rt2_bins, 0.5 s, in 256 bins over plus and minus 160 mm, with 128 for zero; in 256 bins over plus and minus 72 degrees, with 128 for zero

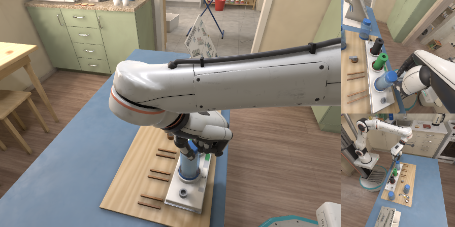R 584 -42 174, 1 0 -100, -67 -74 -1, 1, tips 19 55 175, 22 91 176, 9 64 89, -14 61 79, -31 59 72. Base. Camera 543 294 606, 22 -72 -66, -96 -28 -2

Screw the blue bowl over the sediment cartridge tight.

0 128 127 128 128 128 109 255 125 127 129 128 124 127 128 128 128 128 128 128 128 128 128 128 128 128
